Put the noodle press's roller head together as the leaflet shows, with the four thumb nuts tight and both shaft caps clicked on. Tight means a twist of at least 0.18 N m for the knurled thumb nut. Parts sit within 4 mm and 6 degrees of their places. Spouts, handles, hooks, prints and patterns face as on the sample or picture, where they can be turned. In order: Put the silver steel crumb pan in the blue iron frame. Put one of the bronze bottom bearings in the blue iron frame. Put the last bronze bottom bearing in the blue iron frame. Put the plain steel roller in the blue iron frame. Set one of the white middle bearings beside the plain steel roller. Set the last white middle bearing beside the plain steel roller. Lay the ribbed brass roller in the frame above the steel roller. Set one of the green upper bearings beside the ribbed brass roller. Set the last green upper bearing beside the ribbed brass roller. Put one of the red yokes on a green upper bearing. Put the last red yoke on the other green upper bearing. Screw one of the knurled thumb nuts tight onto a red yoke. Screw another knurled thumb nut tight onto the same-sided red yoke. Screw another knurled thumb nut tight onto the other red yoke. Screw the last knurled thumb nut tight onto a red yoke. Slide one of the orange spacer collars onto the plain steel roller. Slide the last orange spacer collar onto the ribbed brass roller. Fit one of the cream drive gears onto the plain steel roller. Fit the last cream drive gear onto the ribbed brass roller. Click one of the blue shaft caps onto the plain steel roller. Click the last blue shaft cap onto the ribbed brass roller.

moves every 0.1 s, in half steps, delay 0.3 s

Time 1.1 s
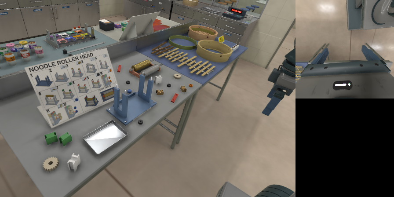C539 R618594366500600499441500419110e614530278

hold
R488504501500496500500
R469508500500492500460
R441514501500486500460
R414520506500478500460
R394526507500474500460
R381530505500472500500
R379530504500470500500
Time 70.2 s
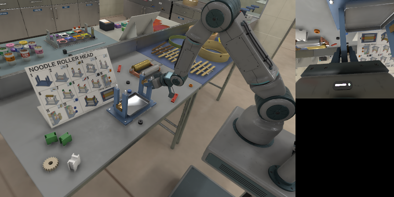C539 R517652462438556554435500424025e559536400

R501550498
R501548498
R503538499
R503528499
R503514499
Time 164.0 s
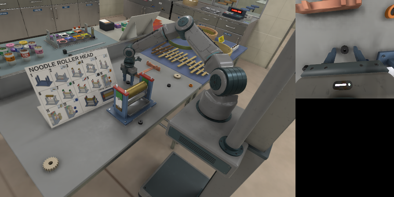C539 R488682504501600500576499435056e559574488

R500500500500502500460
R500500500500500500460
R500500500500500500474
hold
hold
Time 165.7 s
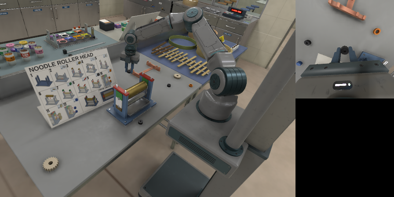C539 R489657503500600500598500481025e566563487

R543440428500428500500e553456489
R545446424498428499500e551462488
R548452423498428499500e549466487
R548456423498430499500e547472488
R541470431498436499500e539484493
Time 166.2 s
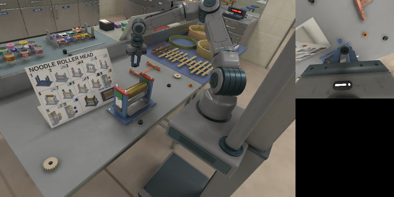C539 R500636484500600501584500553025e582546483

R533490443498446499500e528496498
R519512467498466499500e511508505
R505524489500484500500e497514510
R500520500
hold
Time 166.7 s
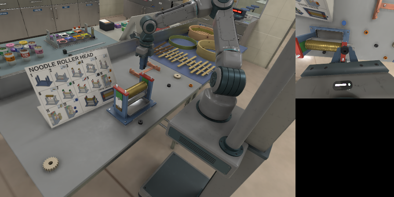C539 R510630468500600500546500589025e591543481

R501500498500500500500
R500500500
hold
hold
hold
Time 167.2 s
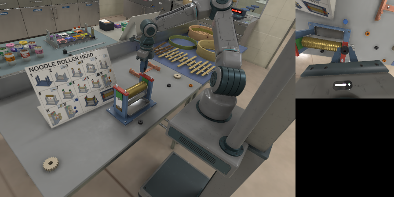C539 R510633467500600500543500590025e591544482

hold
R500504500
R499510502
R497512501498500499500
R498512499
R500514500
R500518500
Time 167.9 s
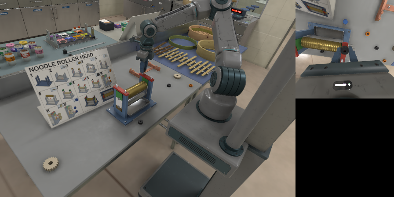C539 R510634468501600500543500590025e590544483

hold
hold
hold
R502510501
R502504501
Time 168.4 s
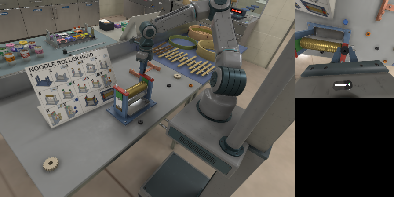C539 R510635468501600500544500590025e589545483

R499504502
hold
R497504501
R496504498
R497504496
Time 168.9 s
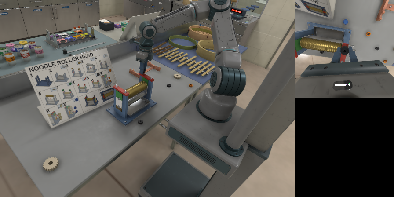C539 R510635468501600499543500590025e590545483

R500504496
hold
R502504496
R504504497
R505504498
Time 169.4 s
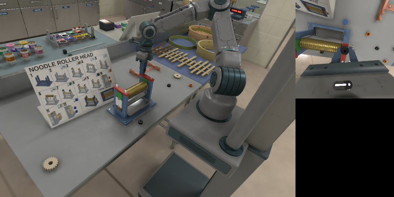C539 R510635468501600500543500590025e589545483

hold
R504502502
R501500503
R500500504
R498500504
R496500503
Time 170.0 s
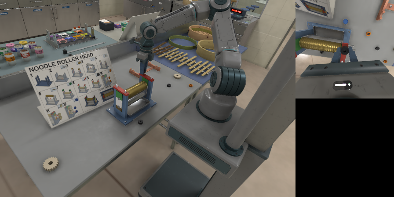C539 R510636468501600499543500590025e590545483

R495500502
R496500500
hold
R498502499
R500506500
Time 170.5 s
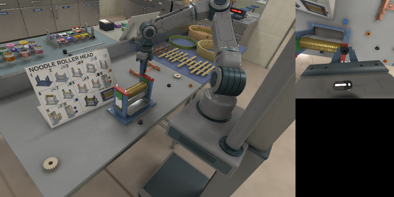C539 R510636468501600499543500590025e590545483

R500508500
R500508500
hold
hold
hold
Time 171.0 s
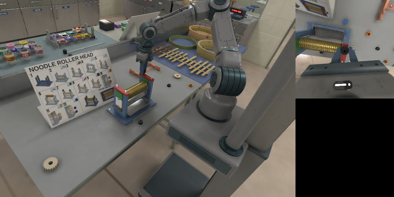C539 R510637468501600499543500590025e589546483

R498500499500546500500e496488491
R498500499500592500500
R498500499500608500500
R498500499500610500500e486460470
R498500499500610500500
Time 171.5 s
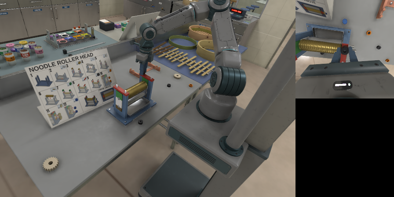C539 R510637468501600499555500583025e589545483

R498500499500610500500
R498500499500610500500e480464465
R498500499500610500500
R498500499500610500500
R498500499501608498500e476470463
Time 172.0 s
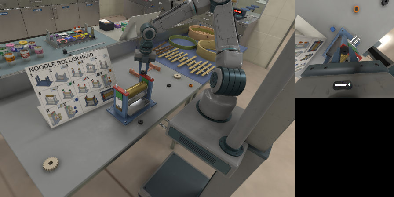C539 R510637468501600499599499485025e584532472

R498500499501608498500
R498500499500610500500
R498500499500610500500
R498500499500610500500e476480468
R498500499500610500500
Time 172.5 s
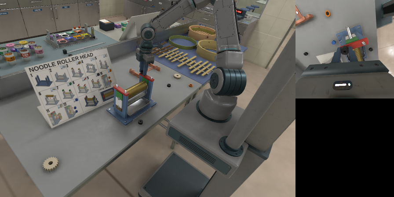C539 R510637468501600500547499412025e579524464

R497500501500608500500
R497500501500608500500
R497500501500610500500
R497500501500610500500e480490472
R497500501500608500500
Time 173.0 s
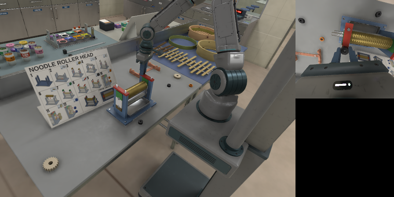C539 R510637468501600500447500415025e572518454

R497500501500608500500
R497500501500610500500
R498500499500610500500
R498500499500610500500e484496478
R498500499500608500500
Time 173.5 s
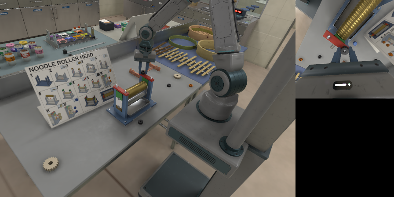C539 R510637468501600500401501512025e565515443

R498500499500608500500
R500500500500610500500
R500500500500610500500
R498500499500610500500
R498500499500602500511
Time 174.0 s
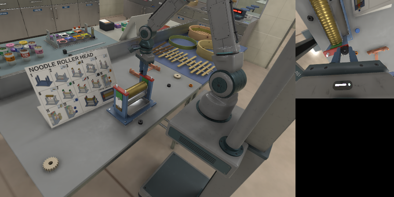C539 R510637468501600499451501587025e561513438

R498500499500562500500
R498500499500522500500
hold
hold
hold
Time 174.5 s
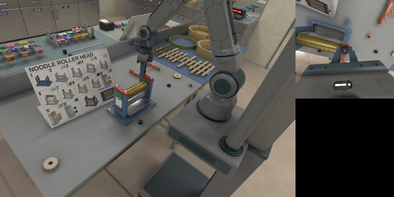C539 R510637468501600499537500593025e556513432

R502500501500490500500
R502502501500452500500
R500502500500414500500
R500500500500396500500
R500500500500392500500
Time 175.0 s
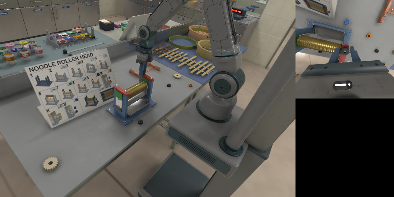C539 R510637468500600500537500593036e556513432

R500500500500392500500
R500500500500392500500
R500500500500392500500
R501500498500392500500
R500500500500392500500e521506529
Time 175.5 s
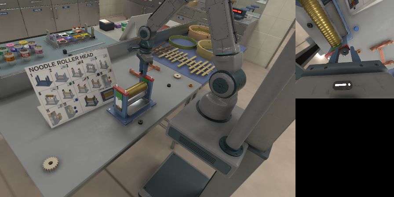C539 R510638468501600500439501579036e561514438

R502500501500392500500
R502500501500392500500
R500500500500392500500
R498500499500392500500
R500500500498392499500e522512536
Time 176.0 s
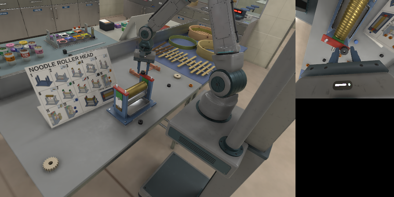C539 R510638468501600500400501499036e565515444

R502500501498392499500
R500500500500394500500
R500500500500394500500e523516534
R500500500500392500500
R502500501499392502500
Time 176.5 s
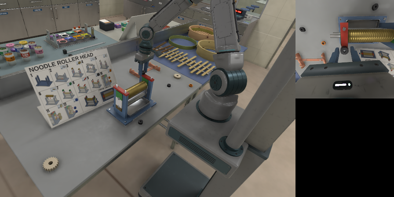C539 R510638468501600499449500414036e570517452

R501500498499392502500e525524539
R501500498500392500500
R499500502500392500500
R497500501500392500500e523534539
R500500500500394500500
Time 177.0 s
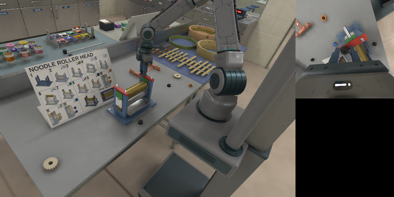C539 R510637468501600499547499412036e577523462

R500502500500394500500
R500500500500392500500
R500500500500392500500e520540539
R500500500500392500500
R502502501500392500500
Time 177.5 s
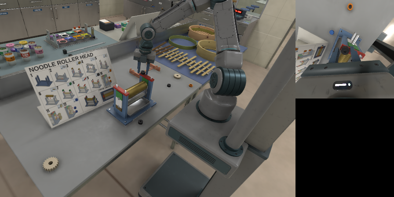C539 R510638468501600499600499494036e583531472

R501500498500392500500
R501500498499392502500e516544530
R500500500499400502500
R501502503500438500500
R500500500500478500500
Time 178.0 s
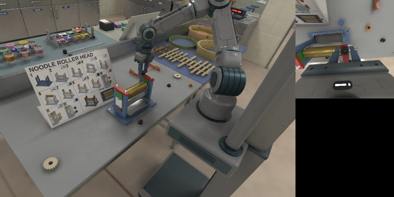C539 R510638468501600500557500582036e588541481

hold
R500500500500500500480
hold
hold
hold
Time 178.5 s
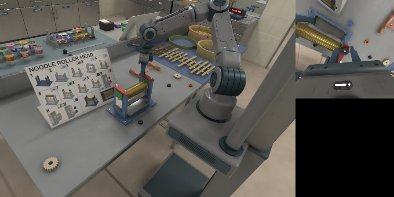C539 R510638468500600500512500599036e590547484

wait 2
R500500500500544500500
R500500500500586500500e489472481
R500500500500602500500
R500500500500602500500
R499500497500602500500e485464472
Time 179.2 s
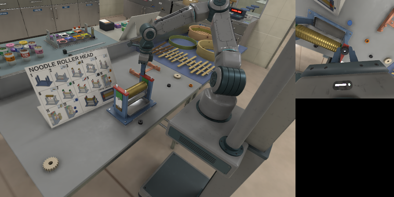C539 R510638468500600500525500597025e589545483

R499500497500602500500
R499500497498602499500
R499500497498602499500
R499500497500602500500e480470468
R498500499501602498500
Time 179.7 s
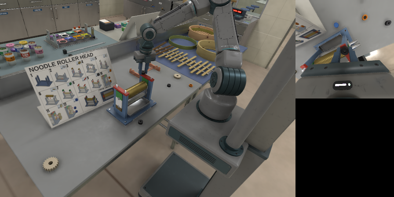C539 R510638468500600500594500535025e586536476

R498500499500602500500
R498500499500602500500
R498500499500602500500
R498500499500602500500e478478469
R496500498500600500500
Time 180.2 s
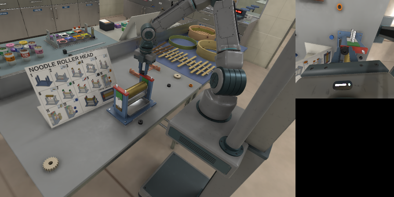C539 R510638468500600500582499442025e580526467

R496500498500600500500
R496500498500602500500
R496500498500602500500
R497500501500602500500
R497500501500602500500e481492475
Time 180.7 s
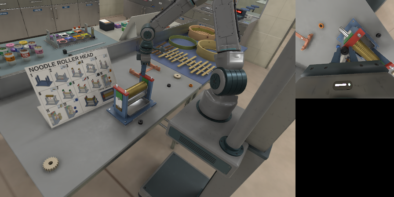C539 R510638468501600500490500401025e573519455

R497500501500602500500
R497500501500594500500
R497500501500558500500
R497500501500520500500
R497500501500504500500
